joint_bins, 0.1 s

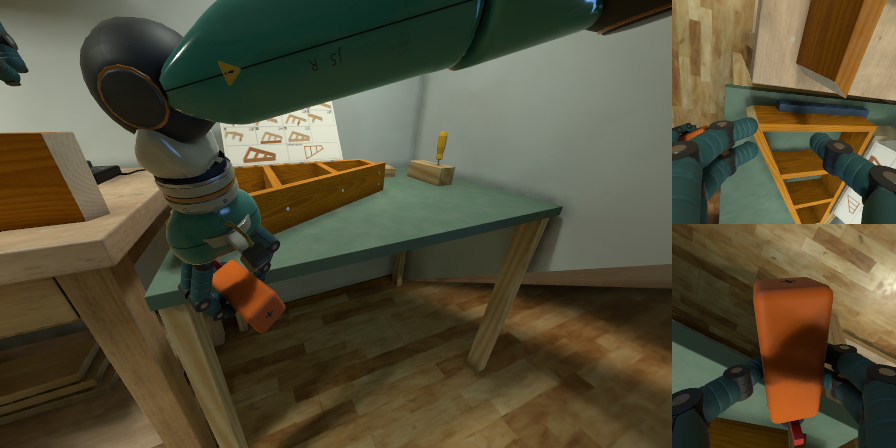R joints 101 13 -88 86 -111 76 137, 439 124 30, 28 3 -96, -75 63 -20, 35, tips 0 -22 143, 12 30 148, -12 30 148. L joints 129 97 -101 113 -81 75 70, 479 351 292, 35 1 -94, 81 49 31, 44, tips 0 31 145, 12 -30 147, -12 -30 147. Torso joints 457. Base. Head 0 25. Camera 197 -2 235, 91 0 -42, 0 -100 0

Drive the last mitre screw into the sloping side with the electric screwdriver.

128 128 128 128 128 128 128 40 128 128 128 128 128 128 128 128 128 128 128 128 128 128 128 128 88 128 128 128 128 128 128 128 128 128 128 128 128 128 128 128
